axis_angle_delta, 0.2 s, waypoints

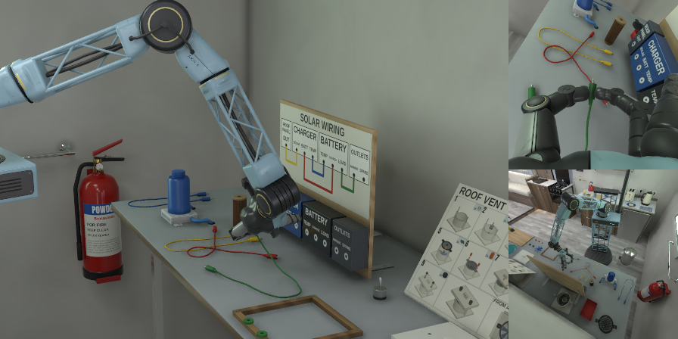R 716 -220 105, 32 76 -56, 94 -18 29, 6, tips 0 -17 158, 30 121 160, 0 12 161, -30 121 161. Camera -490 -1793 780, 59 77 -25, 79 -61 0

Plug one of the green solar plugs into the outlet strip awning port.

position: 1.6 -3.3 1.1; rotation: 0.11 -0.31 -0.95 17.2; gripper: 0.0; thumb: 0.0 1.0 -0.6; middle: 0.0 -1.6 -0.9; ring: 0.0 0.1 -0.1
